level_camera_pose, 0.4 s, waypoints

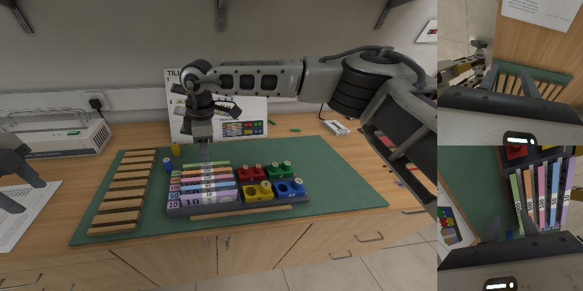R -42 314 344, 0 100 0, 12 0 -99, 43. L -399 290 183, 0 100 0, -12 0 99, 48. Base. Camera 436, 0 65 76, 100 0 0
R489578336500600500512500401043 L400573296500600500488500599048 B500500500

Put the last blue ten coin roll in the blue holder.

R459584340500600500512500401043
